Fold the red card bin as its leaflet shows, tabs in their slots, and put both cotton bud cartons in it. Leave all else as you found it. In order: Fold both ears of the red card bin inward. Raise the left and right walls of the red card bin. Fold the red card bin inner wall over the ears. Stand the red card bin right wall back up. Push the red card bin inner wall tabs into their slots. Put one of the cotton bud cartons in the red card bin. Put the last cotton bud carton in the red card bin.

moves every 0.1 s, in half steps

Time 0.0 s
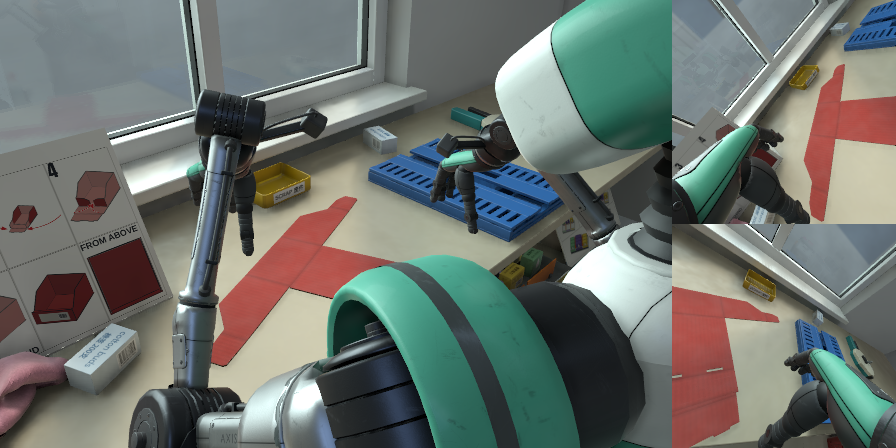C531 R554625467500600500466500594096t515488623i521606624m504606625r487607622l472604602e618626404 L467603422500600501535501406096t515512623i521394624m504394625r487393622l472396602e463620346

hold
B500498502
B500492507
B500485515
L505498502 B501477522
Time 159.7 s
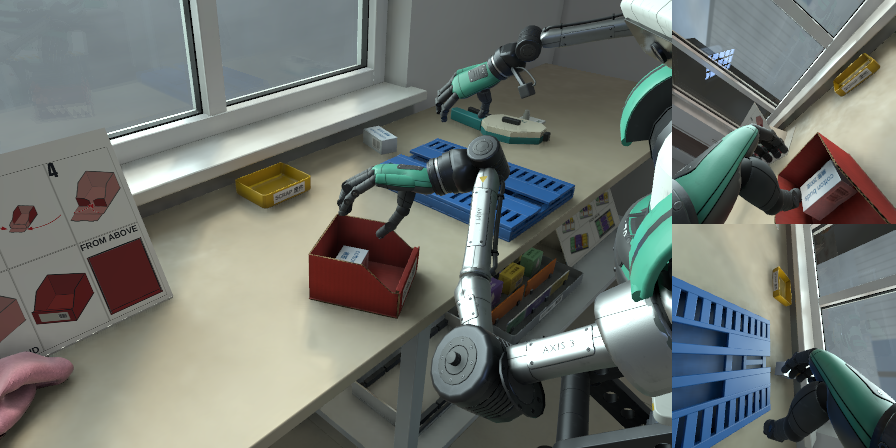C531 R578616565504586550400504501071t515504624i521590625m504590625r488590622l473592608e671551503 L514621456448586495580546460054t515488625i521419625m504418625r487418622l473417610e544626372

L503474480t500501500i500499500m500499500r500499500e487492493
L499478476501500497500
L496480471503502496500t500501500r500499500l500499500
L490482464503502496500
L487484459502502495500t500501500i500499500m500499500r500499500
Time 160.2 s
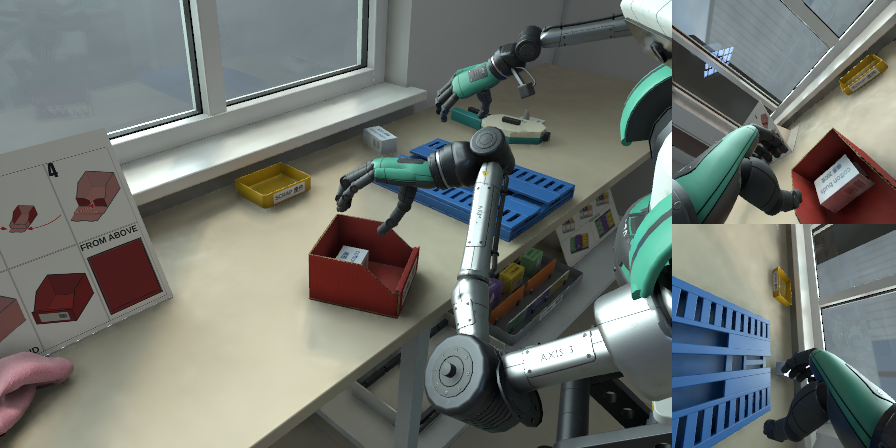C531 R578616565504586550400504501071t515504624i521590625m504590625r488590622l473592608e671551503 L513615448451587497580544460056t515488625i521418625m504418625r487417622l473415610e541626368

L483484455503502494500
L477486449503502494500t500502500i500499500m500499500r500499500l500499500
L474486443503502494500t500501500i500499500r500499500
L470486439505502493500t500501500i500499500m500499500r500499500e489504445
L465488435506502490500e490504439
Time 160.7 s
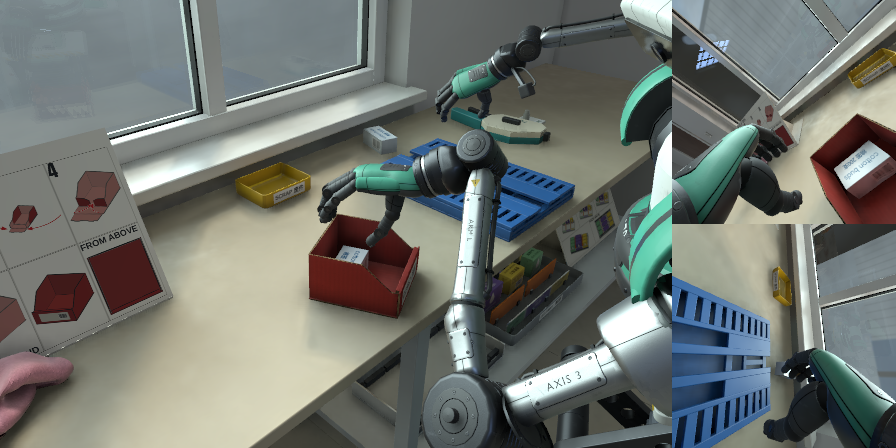C531 R578616565504586550400504501071t515504624i521590625m504590625r488590622l473592608e671551503 L507611434456590502582541460059t515490625i521416625m504416625r487416622l472414610e538628356

L462490429506504490500t500501500i500499500m500499500r500499500l500499500e497506434
L460492424506504490500
L455492420506504490500t500501500i500499500m500499500r500499500
L450494415508504489500r500499500
L446496411507504487500t500501500i500499500m500499500r500499500l500499500
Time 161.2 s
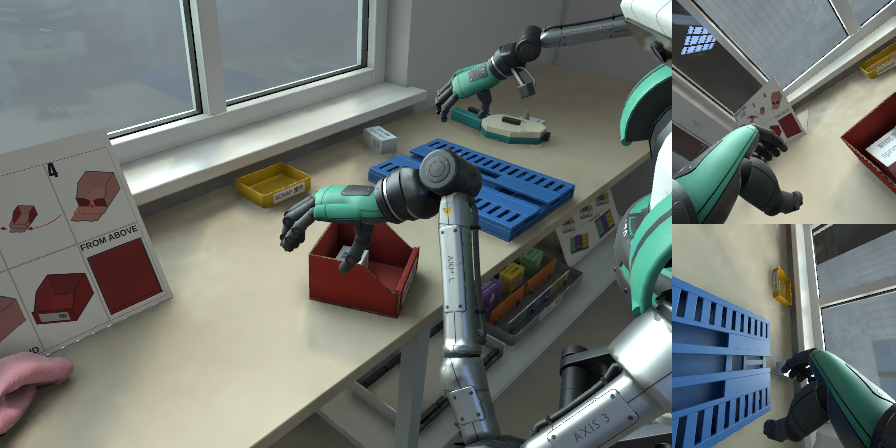C531 R578616565504586550400504501071t515504624i521590625m504590625r488590622l473592608e671551503 L497610415465593509584535459060t515491625i521416625m504415625r487415622l472413610e540630337

L443496406507504487500
L450496418506502490500
L473498453504502495500
hold
hold
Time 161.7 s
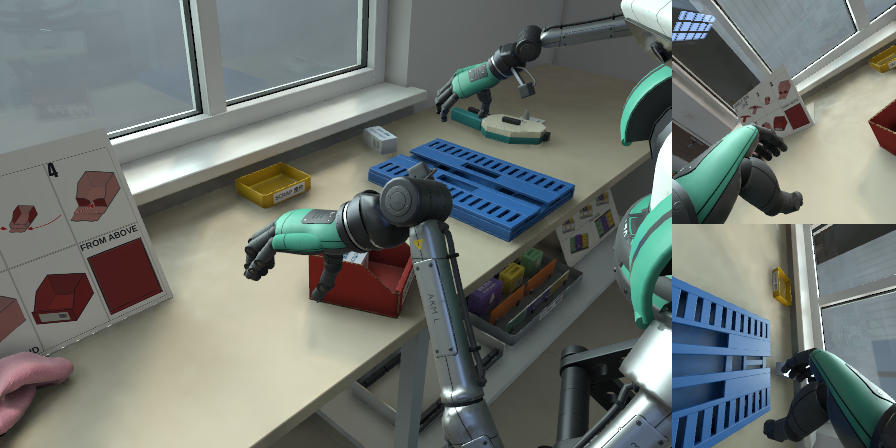C531 R578616564504586550400504501071t515504624i521590625m504590625r488590622l473592608e671551503 L487609400472595514585531457062t515491625i521415625m504415625r487415622l472412610e543630324

hold
hold
B500499502
B496495507
B491489516
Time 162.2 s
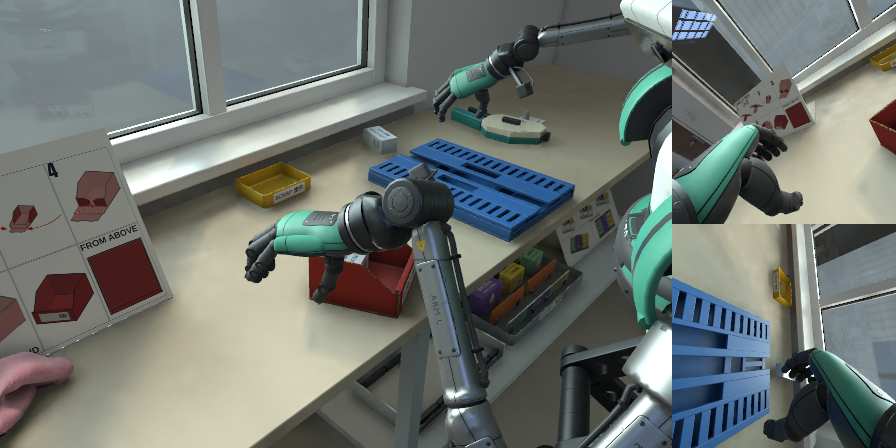C531 R576616564504586550400504500071t515504624i521590625m504590625r488590622l473592608e671551504 L487609399472595514585531458062t515491625i521415625m504415625r487415622l472412610e544630324

B486483526
B482477535
B478471543
B476466549
B473463553
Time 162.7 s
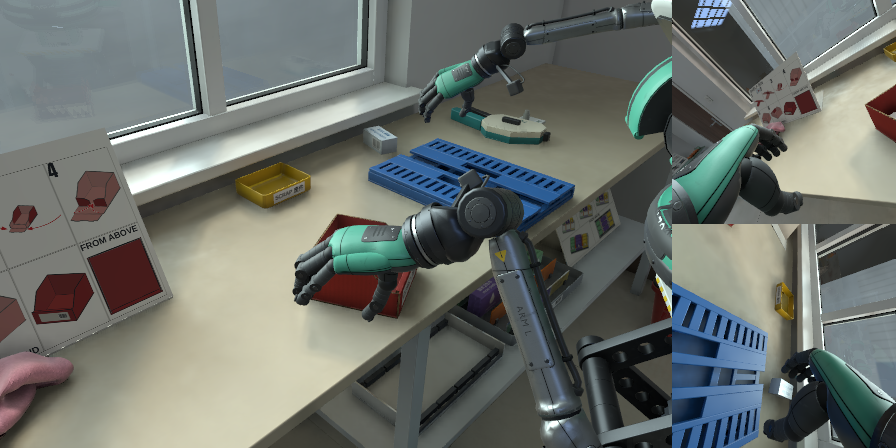C531 R566616565496586550401504484071t515504624i521590625m504590625r488590622l473592608e669551518 L504609388470595509591531472062t515491625i521415625m504415625r487415622l472412610e568630323

B472462556
B471461558
B472461557
B473463554
B475467549
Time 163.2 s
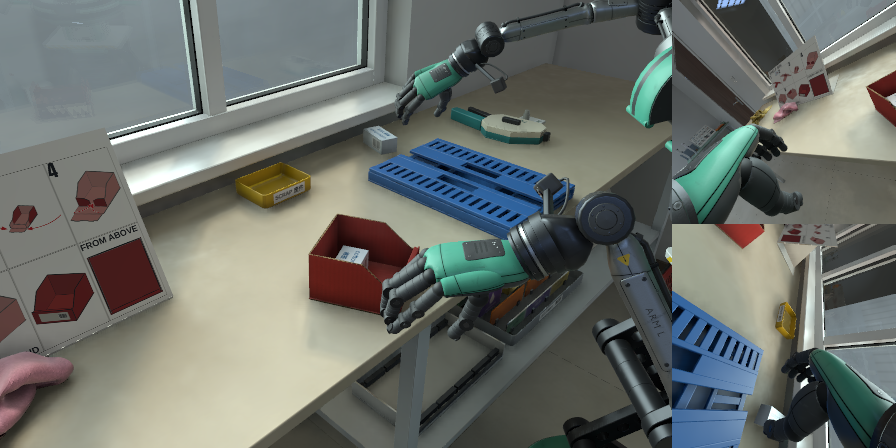C531 R552616563485586548407504464071t515504624i521590625m504590625r488590622l473592608e662551538 L528609377469595503595531492062t515491625i521415625m504415625r487415622l472412610e604630326

B478471543
B482476535
B486482527
B491489517
hold
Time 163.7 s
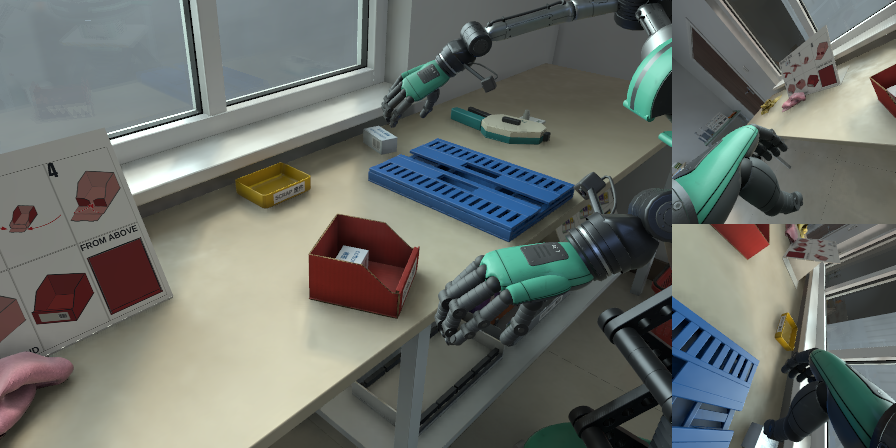C531 R546616562480587546411504455071t515504624i521590625m504590625r488590622l473592608e656551549 L541609374469595499595531501062t515491625i521415626m504415625r487415622l472412610e624630332

hold
hold
R495512525
R492526554
R492532566500502500500
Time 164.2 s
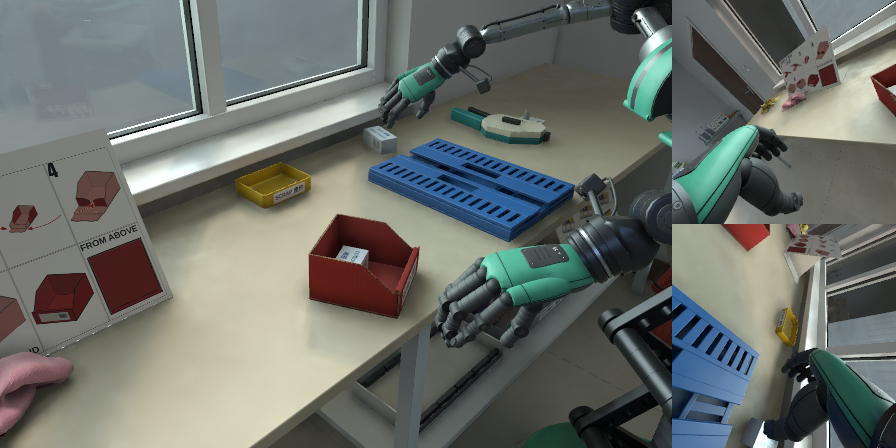C531 R544619568481587546411504455071t515504624i521590625m504590625r488590622l473592608e655553550 L541609373469595500595531501062t515491625i521415625m504415625r487415622l472412610e625630332

R491530564
R489530560
R491530559
R492530561501502502500
R491530564
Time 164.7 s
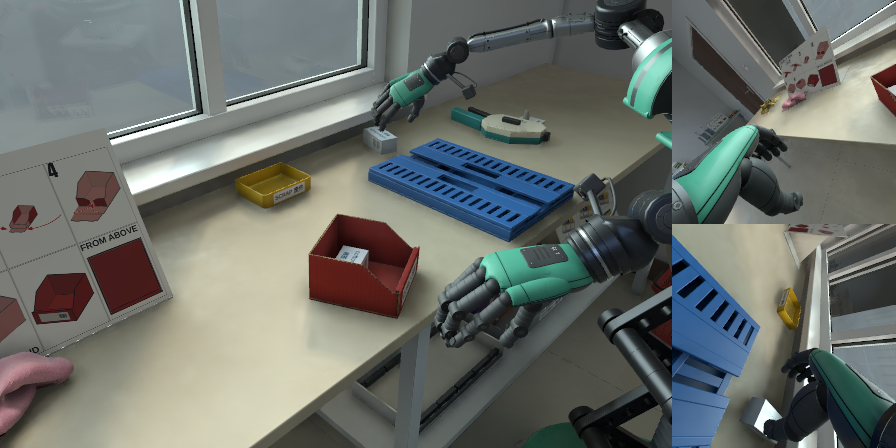C531 R542628585481586547410504457071t515504624i521590625m504590625r488590622l473592608e650562552 L540609373469595500595531501062t515491625i521415625m504415625r487415622l472412610e624630332

R491530564
R490526558500502500500
R494516535
hold
R503498501501500502500
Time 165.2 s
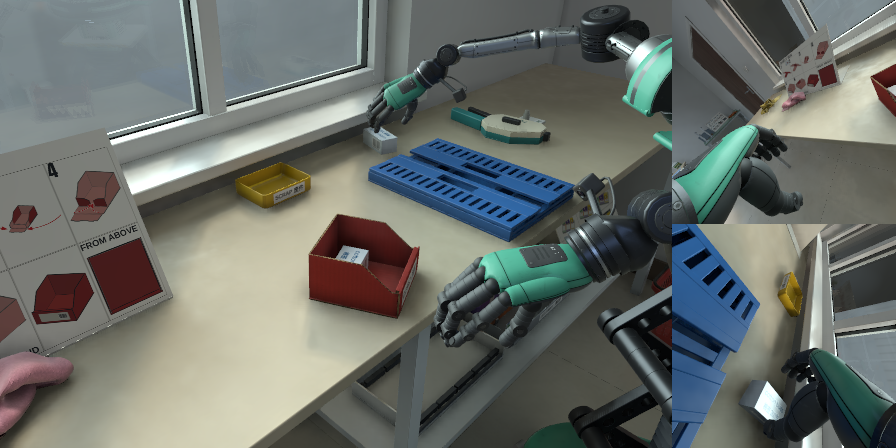C531 R540633595482587546410504458071t515504624i521590625m504590625r488590622l473592608e644569553 L540609374469595500595531501062t515491625i521415625m504415625r487415622l472412610e624630332

R502498499
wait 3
R500498500
hold
R500498500
hold
hold
R490516519500498500500
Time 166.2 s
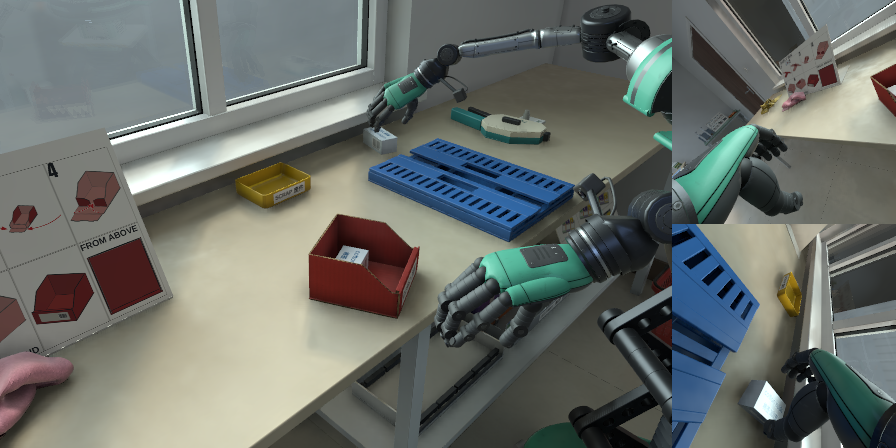C531 R540632595481586547410503457071t515504624i521590625m504590625r488590622l473592608e644569553 L540609373469595500595531501062t515491625i521415625m504415625r487415622l472412610e624630332

R480534540
R476542544500498500500
R479538538500498500500t500502500i500498500m500498500r500498500l500498501
R485534526t500505500i500497500m500499499
R490532519t500503500m500498500l500497501
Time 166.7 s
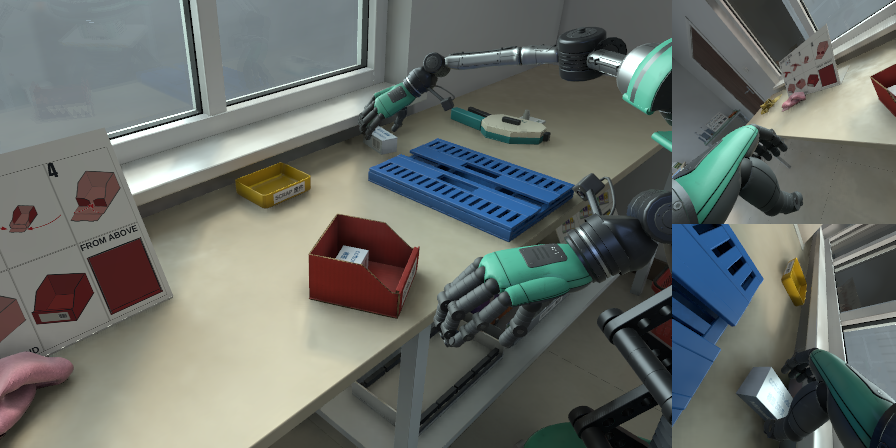C531 R536641604481587546410503456069t515505624i521589625m504589625r488589622l473591609e633580552 L540609374469595499595531501062t515491625i521415625m504415625r487415622l472412610e624630332

R492530515t500502500i500498500r500497500
R495528512t500506500i500496500m500497500
R497518506t500501500i500499500m500499500
Rm500498500
hold
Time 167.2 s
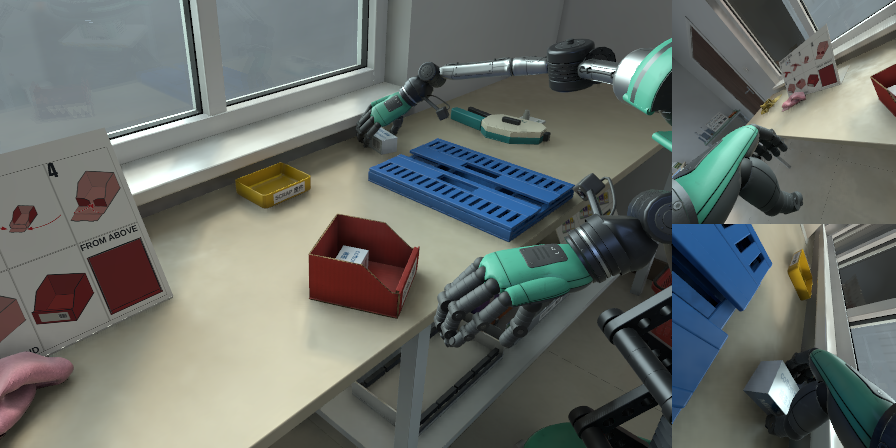C531 R534648607481587546410503456062t515509624i521585625m504586625r488586622l473588609e629584550 L540609374469595500595531501062t515491625i521415625m504415625r487415622l472412610e624630332

Rt500503500i500496500m500497500r500497500l500499500
Rt500509500i500490500m500492500r500492500l500493500
Rt500512500i500488500m500488500r500488500l500489500
Rt500501500i500499500m500499500r500494500l500493499
Rt500505500i500498500m500499500r500495500l500494499
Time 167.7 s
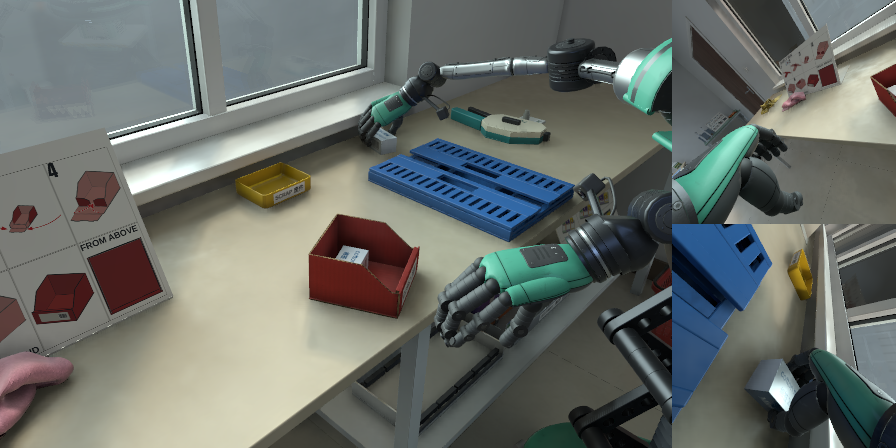C531 R534648607481587546410503456045t515517624i521576625m504577625r488576622l473578609e629584551 L540609373469595500595531501062t515491625i521415625m504415625r487415622l472412610e624630332

Rt500506500i500497500m500500499r500496500l500496500
hold
Rt500506499i500497500m500498500r500496500l500498500
Ri500496500m500498501r500496499l500498500
Rt500506499m500497500l500498500
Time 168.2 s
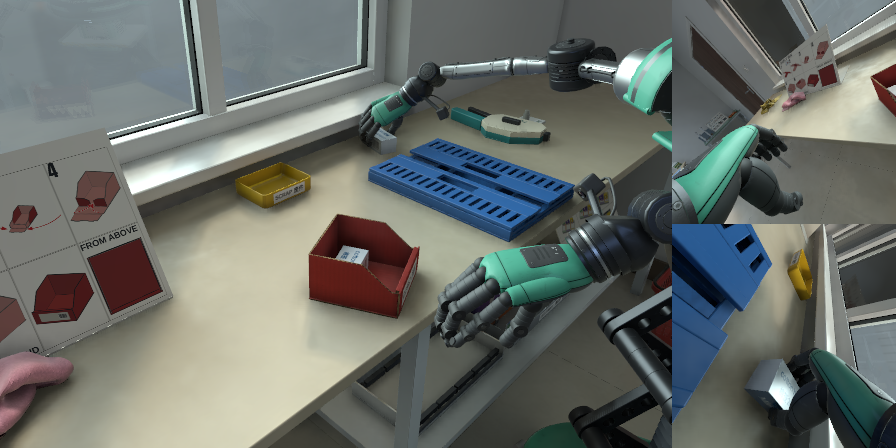C531 R534648607481587546410503456042t515519625i521575626m504577625r487573622l473574609e629584551 L540609373469595500595531501062t515491625i521415625m504415625r487415622l472412610e624630332

Ri500496499r500496499l500498500
R502496499i500496499l500498500
R504476495t500506499m500498500
R508454494r500497500
R510444488
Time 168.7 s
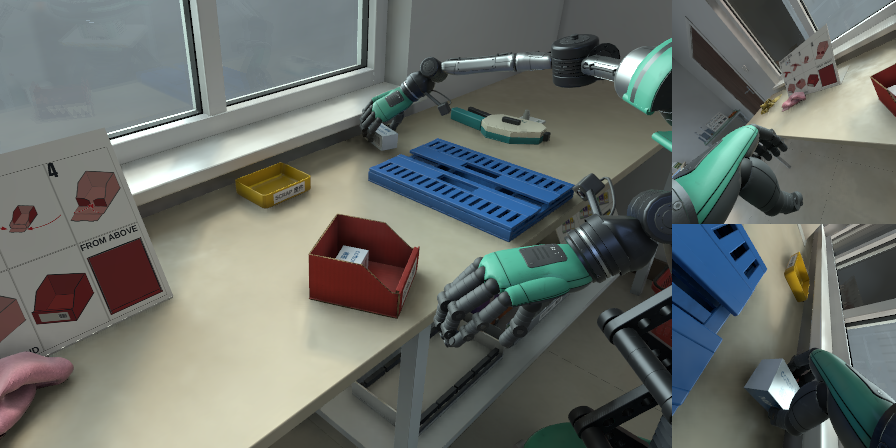C531 R535643607481587546410503456038t516520624i521573625m504574625r487571622l473571609e632581552 L540609374469595499595531501062t515491625i521415625m504415625r487415622l472412610e624630332

R510448481l500499500
R510456476
R511462474i500497500
R509468466
R505472454500504500500r500497500
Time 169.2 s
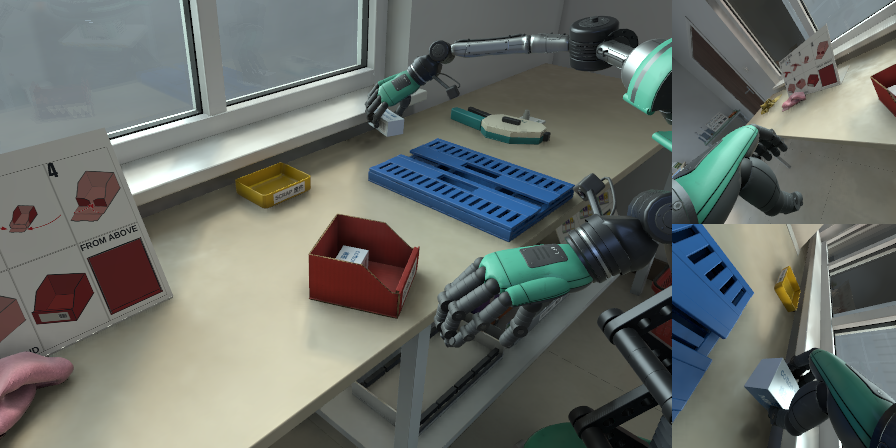C531 R537632600480586546410503456038t516521624i521573625m504574625r487571622l473570609e640573553 L540609374469595500595531501062t515491625i521415625m504415625r487415622l472412610e624630332

R500474441500506500500i500497500m500499500
R496474429500508500500
R493474418499512498500t499506499i500496499
R490476408497514499500l500499500
R485478399498516501500r501497499e506492499
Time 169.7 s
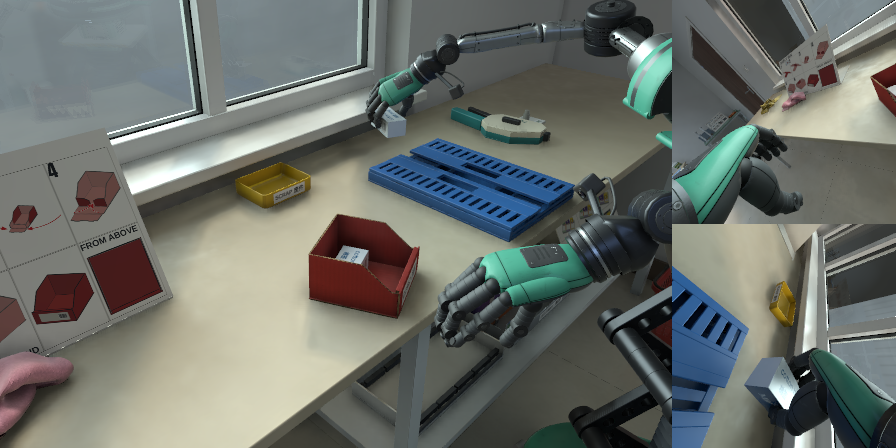C531 R536626583484586548407504463037t516521624i521572625m504573625r487570622l473570609e646565553 L540609373469595499595531501062t515491625i521415625m504415625r487415622l472412610e624630332

R484480393500516500500m500499500e494508501
R480480390500518500500
R480482390500518500500
R480486390500518500500
R481486392500518500500
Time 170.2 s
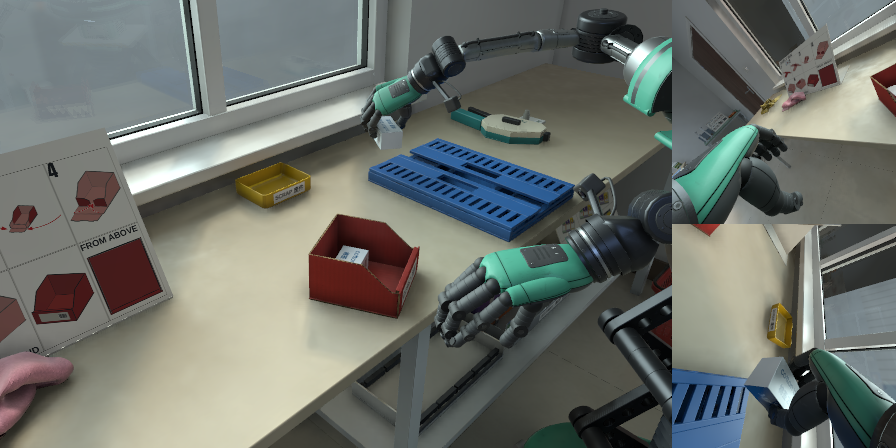C531 R531621551493586550402503479036t516521624i521572625m504573625r488570622l472569609e640571553 L540609373469595499595531501062t515491625i521415625m504415625r487415622l472412610e625629332

R483490396500518500500
R483492400500516500500
R487494407500514500500
R488496414500512500500
R490500417500512500500
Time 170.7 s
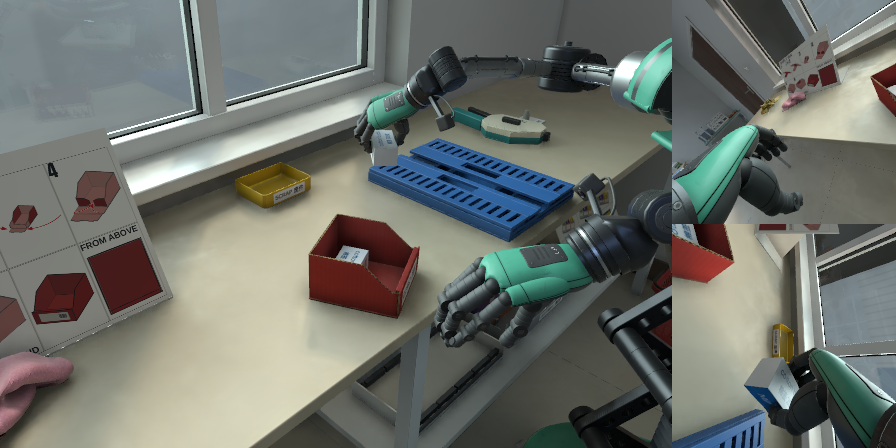C531 R527619527499587550400503493036t516521624i521572625m504573625r488570622l472569609e623587548 L540609373469595499595531501062t515491625i521415625m504415625r487415622l472412610e625629332

R490500422502512499500
R490500422502512499500
R490500422500512500500
R491500423500510500500
R490498426500510500500
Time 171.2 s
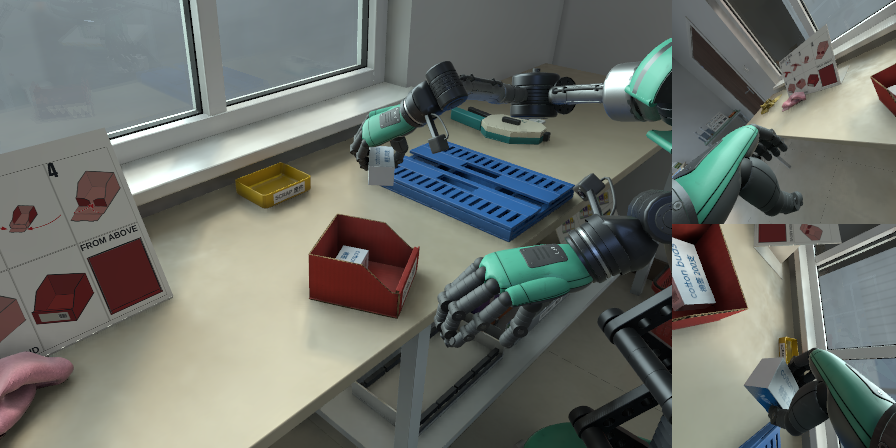C531 R524619504505587550400503505036t516521624i521572625m504573625r488570622l472569609e606597536 L540609373469595499595531501062t515491625i521415625m504415625r487415622l472412610e625629332

R490500426500510500500e444512446
R490500426500512500500
R491500428502512499500
R491500428500510500500
R491500428501510502500
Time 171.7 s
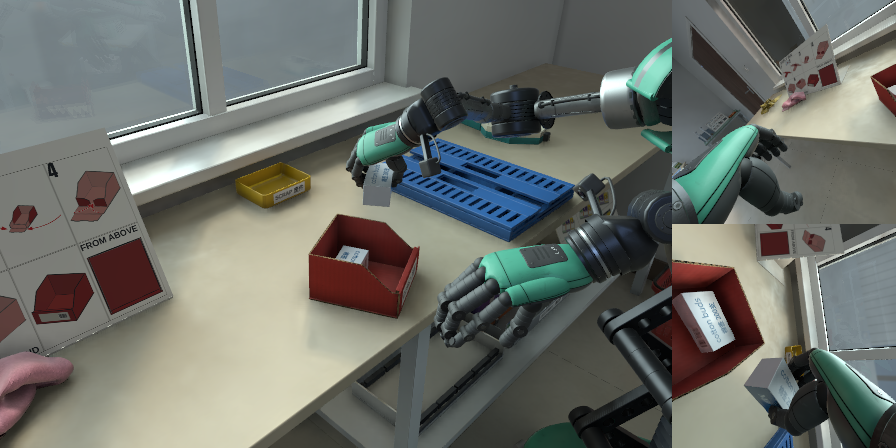C531 R522620484511587549401503516036t516521624i521572625m504573625r488570622l472569609e592600520 L540609373469595499595531501062t515491625i521415625m504415625r487415622l472412610e624630332

R492502430500510500500
R491502432500510500500e465490444
R491502432500508500500e466466453
R492502434500508500500e466452457
R493502436500510500500e469454455
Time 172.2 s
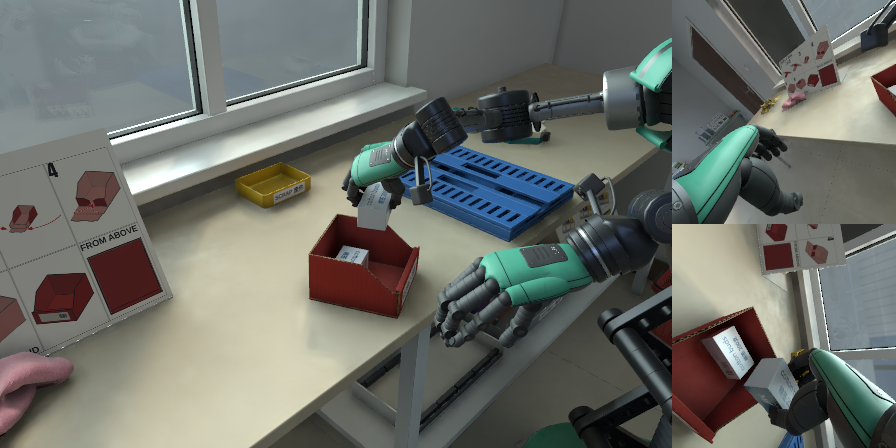C531 R519621466515586548403503524036t516521624i521572625m504573625r488570622l472569609e582595505 L540609373469595499595531501062t515491625i521415625m504415625r487415622l472412610e625630332

R492504438500510500500e473462449
R492502443499508503500e480472450
R496500463e489484467
R500500487498502501500
hold
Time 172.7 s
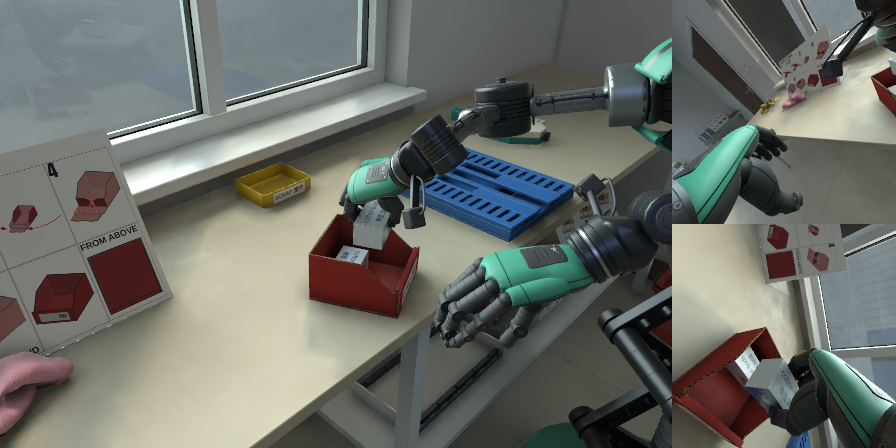C531 R518621454518586547405503531036t516521624i521572625m504573625r488570622l472569609e578589496 L540609373469595500595531501062t515491625i521415625m504415625r487415622l472412610e625630332

hold
hold
hold
hold
R503498501
hold
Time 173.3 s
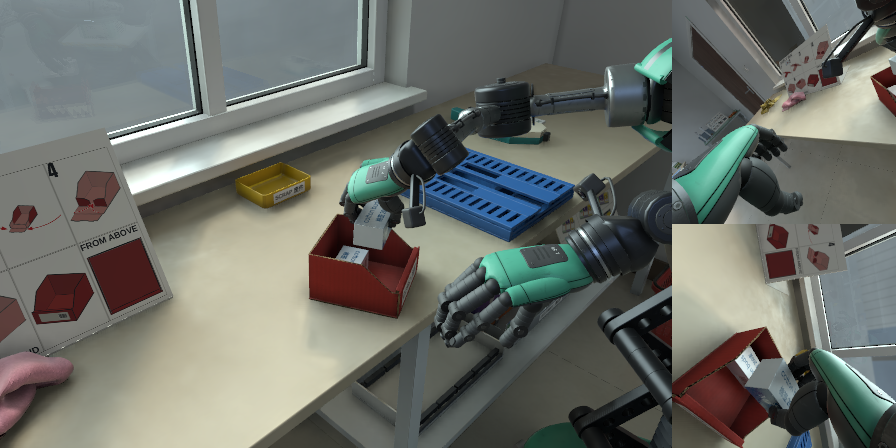C531 R518621454518587547405503531036t516521624i521572625m504573625r488570622l472569609e578589496 L540609373469595500595531501062t515491625i521415625m504415625r487415622l472412610e625630332

hold
hold
R508522498
R514546497
R517554498
R512548498
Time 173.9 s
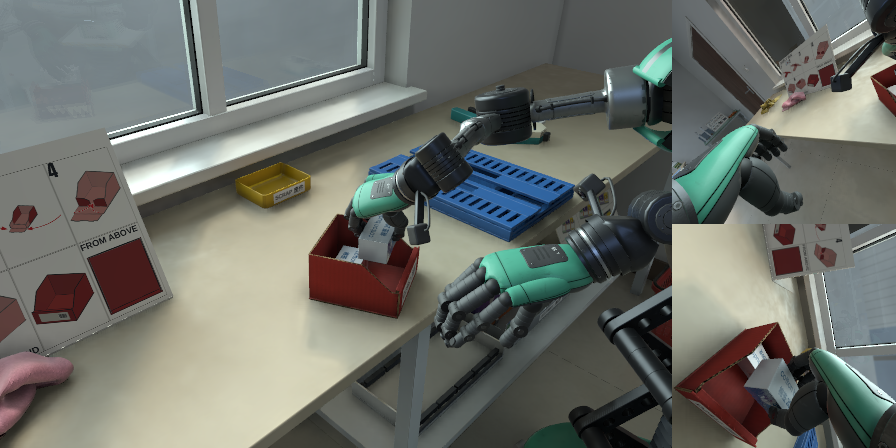C531 R520629454518587547405503530036t516521624i521572625m504573625r488570622l472569609e579593497 L540609373469595500595531501062t515491625i521415625m504415625r487415622l472412610e625630332

R508544498
R506542499
R504538500e503510501
R503536501
R500532500
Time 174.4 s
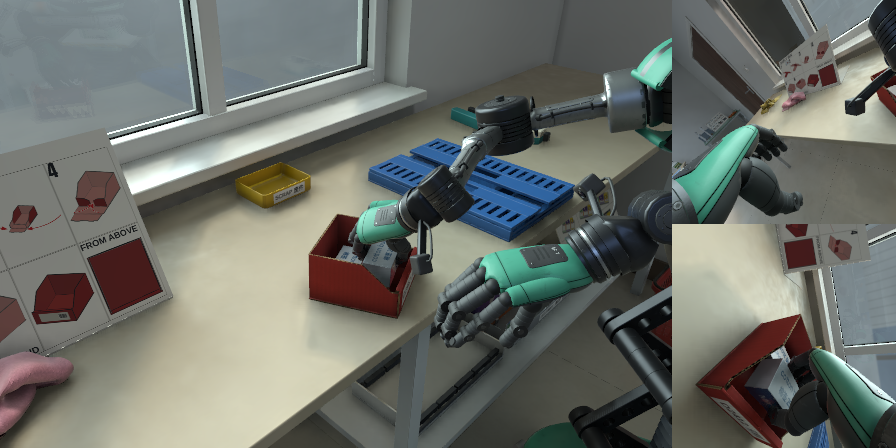C531 R522639454518586547405503531036t516521624i521572625m504573625r488570622l472569609e580597497 L540609373469595500595531501062t515491625i521415625m504415625r487415622l472412610e625630332

R502532499
R502526499
R502522499m500499500
R503522501
R503522501t501504500r500497500l500499500
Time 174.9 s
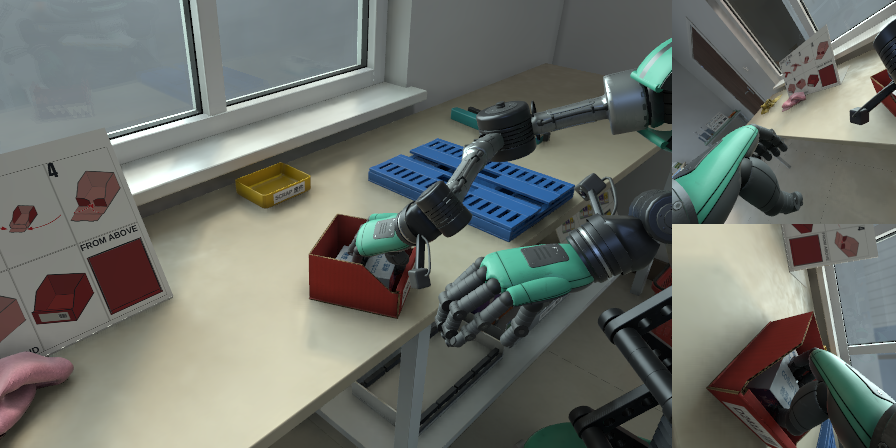C531 R522646453517587547405502531034t514523624i521571625m504572625r488570622l472569609e581600496 L541609373469595500595531501062t515491625i521415625m504415625r487415622l472412610e625630332

R503518501t501503500i500498500r500496500
Rt501502500
Rl500499500
Rr500496499
Rt501502500l500499500
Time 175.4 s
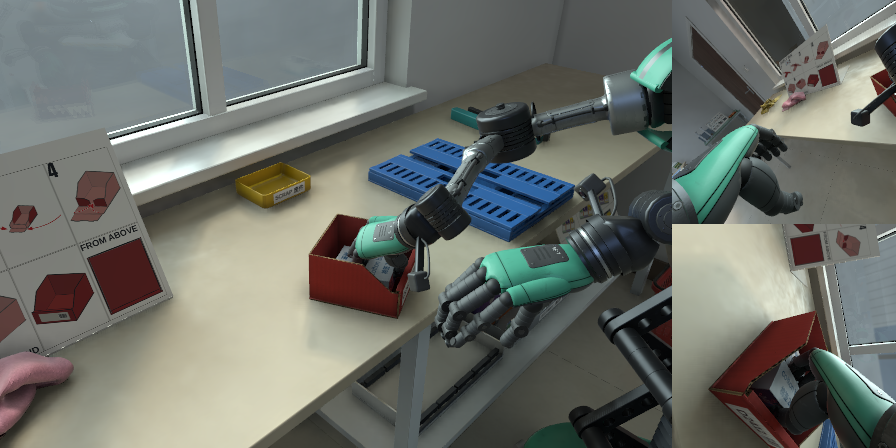C531 R521647453517587547405502531033t514523624i521571625m504571625r487569622l472568609e581600496 L541609373469595500595531501062t515491625i521415625m504415625r487415622l472412610e625630332

hold
Rt501502500
Rm501500500r501496499l500499500
hold
hold
Rr500496499
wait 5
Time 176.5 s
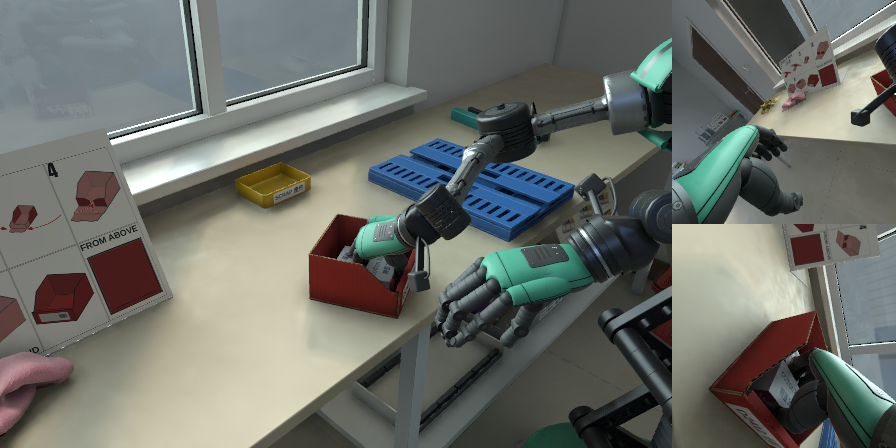C531 R521647453517587547405502531033t514522625i521570625m504571625r487569622l472567609e581600496 L541609373469595500595531501062t515491625i521415626m504415625r487415622l472412610e625630332

hold
hold
hold
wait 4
Ri500498500m500500501
Rt501501499i501500500m500501500r500498500l500502500
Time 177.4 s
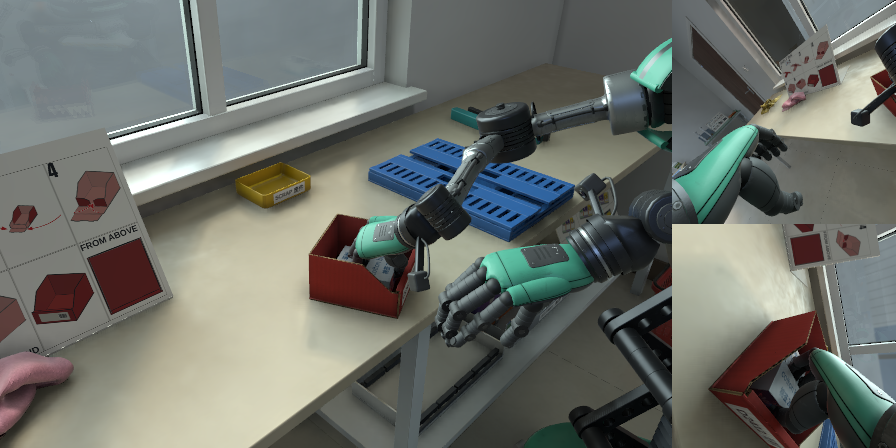C531 R521647454517587547405502531033t514522625i520570625m504570625r487568622l472567609e581600496 L541609373469595500595531501062t515491625i521415625m504415625r487415622l472412610e625630332

Rt501496499i501505500m500505500r500505500l500508501
Rt501492500i501509500m500509500r501511499l501513500
Rt501491500i500509500m500509500r501511499l501512500
Rt501489500i500508500m500508500l500508499
Rt501488500i501507500m500507501
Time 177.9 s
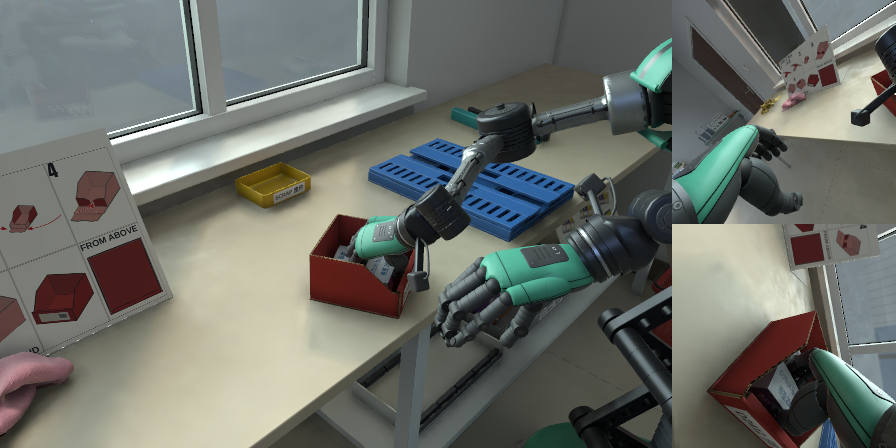C531 R521647454517587547405502531043t514520624i520578625m504578625r488580622l473581610e581600496 L541609373469595500595531501062t515491625i521415625m504415625r487415622l472412610e625630332

Rt501488500i501506500m500506501
Rt502488500i501505500l500501500
Rt502489500
Ri502503500
R503500496
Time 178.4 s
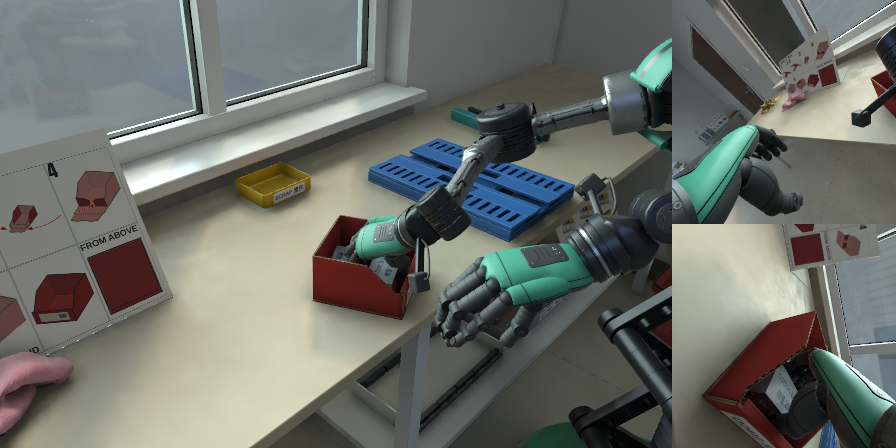C531 R521647454517587547405502531053t515514624i520581625m504581625r488581622l472583609e581600496 L541609373469595500595531501062t515491625i521415625m504415625r487415622l472412610e625630332

R502490495t502492499
R501478493m501502500
R501468493t500495499m501502500
R499458494t499505500i499498500m500499500r500496500l500495500
R498450496t499510500i499496500
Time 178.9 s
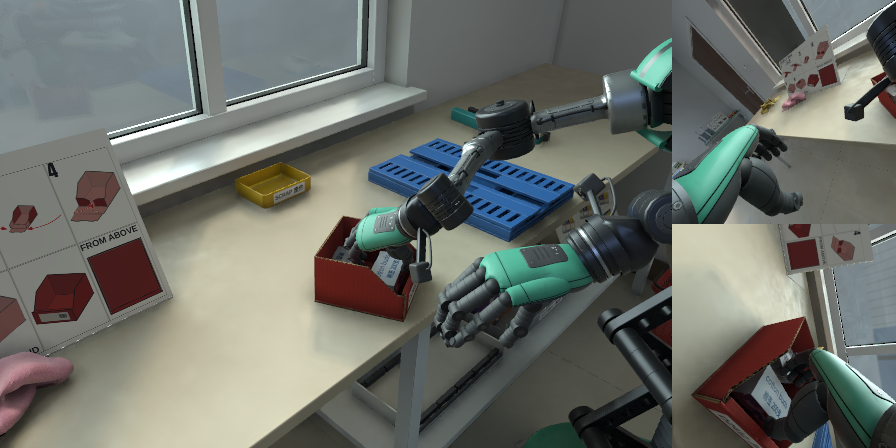C531 R521641452517587547405503531060t516508624i522583625m504583625r488580622l472582609e580598495 L540609373469595500595531501062t515491625i521415625m504415625r487415622l472412610e625630332

R498440501t499510500m500497500
R497432504t499499500i499500500m499500500r500503500l500504500e489464501
R497436504i500501500m500501500e490458503
R498446505t499496501m500501500e491458505
R504458512t500498500i500502500r500503500l500503500e496464514
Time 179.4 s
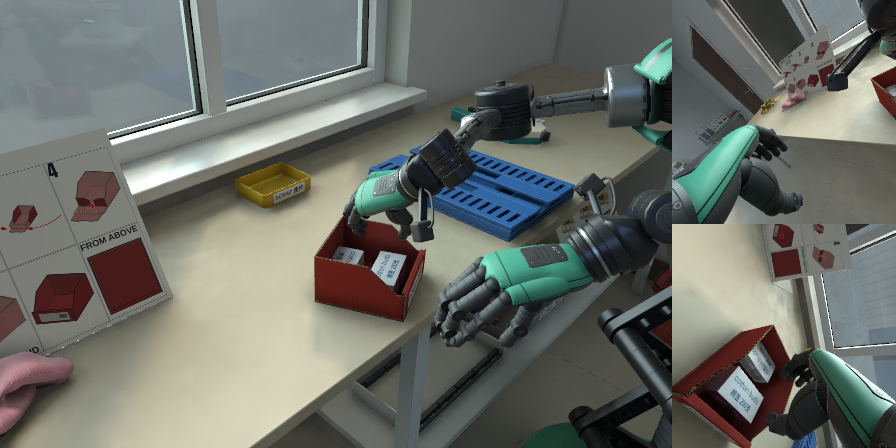C531 R521625453517587547405503530054t515512624i521580625m504582625r488580622l472583609e578589496 L540609373469595500595531501062t515491625i521415625m504415625r487415622l472412610e625629332

R506464520498498501500l500502500e500470525
R510468531496498502500t500499500i500502500m500501500r500502500l500502500e507478539
R514470540495498503500e514480552
R522470550493496504500t500498500i500501500m500502500r500502500l500501500e521470566
R527474558490494503500t500499500m500501500r500501500e531462579
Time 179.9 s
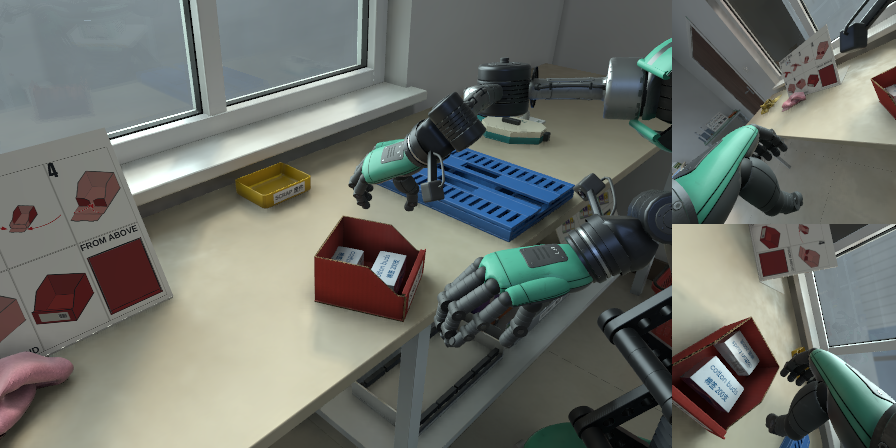C531 R524616461514589544404501528057t515511624i521583625m504583625r488583622l472586609e581582508 L540609373469595500595531501062t515491625i521415626m504415625r487415622l472412610e625630332

R529476568488494504500t500498500i500502500m500502500r500502500l500501500e542470587
R533480575487494505500t500499500i500501500m500501500r500501500e552486590
R535482583487494505500t500499500i500502500m500501500r500502500l500501500e569496595
R539484590486492508500i500501500r500501500
R543488597484492508500t500499500m500501500r500501500l501501500
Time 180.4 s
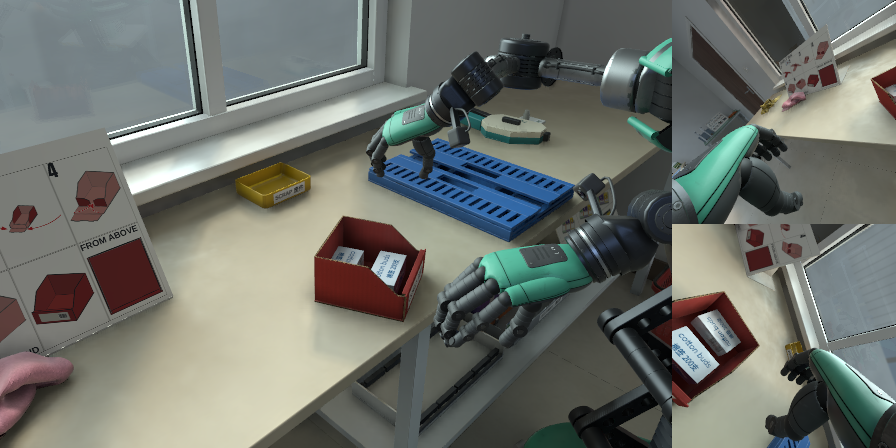C531 R531611479507593535403499522060t515509624i521584625m504584625r488585622l472587609e597578533 L540609373469595500595531501062t515491625i521415625m504415625r487415622l472412610e625629332

R547494602483492507500i500501500
R534496573488494504500t500499500m500501500
R514498531
hold
hold
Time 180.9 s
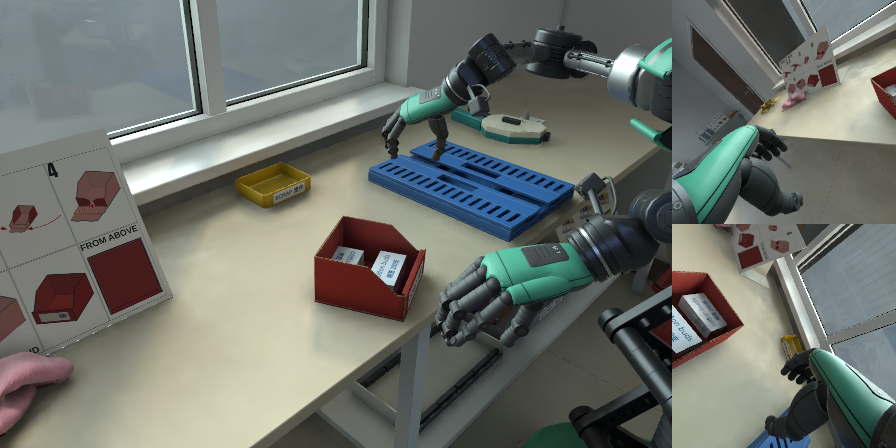C531 R539610496501597526402496517062t515509624i521585625m504585625r488586622l473588609e616577546 L541609373469595500595531501062t515491625i521415625m504415625r487415622l472412610e625629332

hold
hold
R501498502
R499500503
R499500503
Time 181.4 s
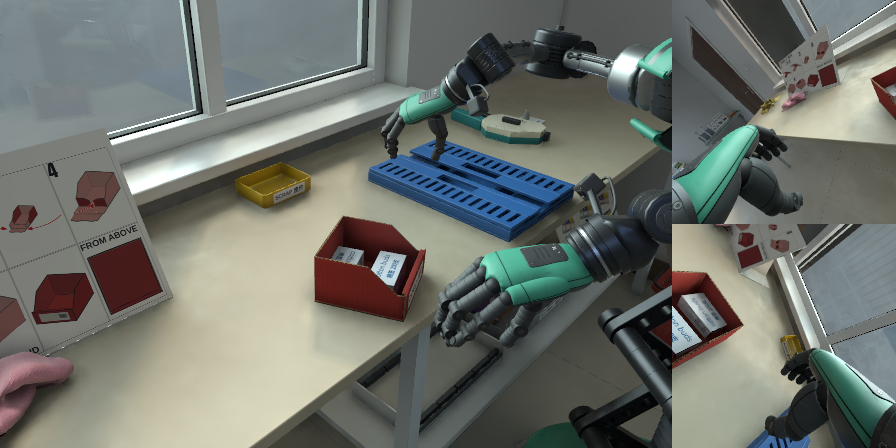C531 R539610497501597526402496517062t515509624i521585625m504585625r488586622l473588609e616577546 L540609373469595500595531501062t515491625i521415625m504415625r487415622l472412610e625629332

hold
hold
hold
hold
hold
